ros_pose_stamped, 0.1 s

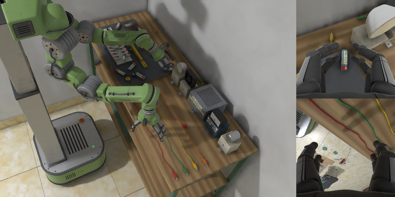R 331 -540 91, 0 -11 -99, 63 -77 9, 126, tips 18 -74 147, 18 74 147, -18 74 147, -18 -74 147. L 672 -169 71, 62 -31 -72, -45 -89 0, 30, tips 18 23 147, 18 -23 146, -18 -23 147, -18 23 146. Base. Camera -49 -1109 1206, 33 52 -78, 88 -47 6
right_pose: {position: {x: 0.3309, y: -0.5400, z: 0.0909}, orientation: {x: 0.940, y: 0.337, z: -0.017, w: 0.054}}
right_gripper: {position: 0.1261}
right_thumb: {thumb_x: 0.0184, thumb_y: -0.0738, thumb_z: 0.1467}
right_index: {index_x: 0.0184, index_y: 0.0737, index_z: 0.1467}
right_middle: {middle_x: -0.0184, middle_y: 0.0736, middle_z: 0.1467}
right_ring: {ring_x: -0.0184, ring_y: -0.0737, ring_z: 0.1467}
left_pose: {position: {x: 0.6724, y: -0.1693, z: 0.0713}, orientation: {x: 0.902, y: -0.215, z: 0.364, w: 0.084}}
left_gripper: {position: 0.0303}
left_thumb: {thumb_x: 0.0184, thumb_y: 0.0231, thumb_z: 0.1467}
left_index: {index_x: 0.0184, index_y: -0.0232, index_z: 0.1465}
left_middle: {middle_x: -0.0184, middle_y: -0.0230, middle_z: 0.1466}
left_ring: {ring_x: -0.0184, ring_y: 0.0228, ring_z: 0.1463}
base: {forward: 0.0000, left: 0.0000, turn_left: 0.000}

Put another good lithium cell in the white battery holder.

right_pose: {position: {x: 0.3311, y: -0.5399, z: 0.0912}, orientation: {x: 0.940, y: 0.336, z: -0.017, w: 0.054}}
left_pose: {position: {x: 0.6740, y: -0.1673, z: 0.0564}, orientation: {x: 0.902, y: -0.215, z: 0.365, w: 0.085}}
left_gripper: {position: 0.0304}
left_thumb: {thumb_x: 0.0184, thumb_y: 0.0226, thumb_z: 0.1468}
left_index: {index_x: 0.0184, index_y: -0.0233, index_z: 0.1464}
left_middle: {middle_x: -0.0184, middle_y: -0.0231, middle_z: 0.1465}
left_ring: {ring_x: -0.0184, ring_y: 0.0224, ring_z: 0.1459}
base: {forward: 0.0002, left: -0.0002, turn_left: 0.000}
